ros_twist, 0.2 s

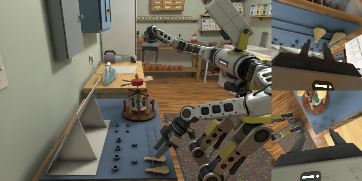R 492 -274 298, 9 33 -94, 97 -26 0, 83. L 506 371 53, 57 0 -82, 0 100 0, 41. Base. Camera 601 1005 562, -1 -94 -35, -100 1 0

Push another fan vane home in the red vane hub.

right_twist: {linear: {x: 0.000, y: 0.000, z: 0.000}, angular: {x: 0.00, y: 0.00, z: 0.00}}
right_gripper: {position: 0.083}
left_twist: {linear: {x: 0.003, y: 0.003, z: -0.041}, angular: {x: 0.00, y: 0.00, z: 0.00}}
left_gripper: {position: 0.047}
cmd_vel: {linear: {x: 0.000, y: 0.000}, angular: {z: 0.00}}
